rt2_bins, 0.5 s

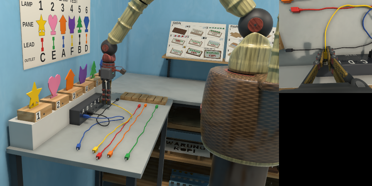R 682 -84 45, 0 0 -100, -1 100 0, 12. Base. Camera 206 1171 471, 23 -94 -27, -97 -25 6

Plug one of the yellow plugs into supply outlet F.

0 135 128 128 127 127 130 254 128 128 128
